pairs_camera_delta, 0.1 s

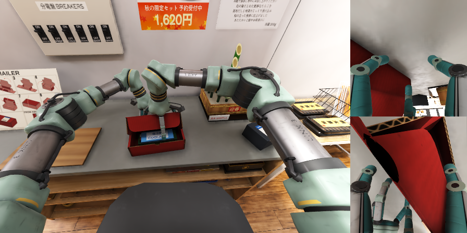R -64 22 568, -3 63 78, -75 50 -43, 142, tips 0 -82 147, 76 44 145, -71 41 147. L -105 8 672, 39 76 52, -10 -53 84, 93, tips 0 55 147, 47 -28 146, -47 -27 147. Base. Head 0 42. Camera 497, 0 -74 -67

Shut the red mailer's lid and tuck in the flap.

R: position x=+0 y=+0 z=-2 grip=-1 thumb thumb_x=+0 thumb_y=+0 thumb_z=+0 index index_x=-7 index_y=-3 index_z=+3 middle middle_x=+0 middle_y=+0 middle_z=+0 | L: position x=+0 y=+0 z=+0 grip=+1 thumb thumb_x=+0 thumb_y=+0 thumb_z=+0 index index_x=+0 index_y=+0 index_z=+0 middle middle_x=+0 middle_y=+0 middle_z=+0 | base forward=+0 left=+0 turn_left=+0.0
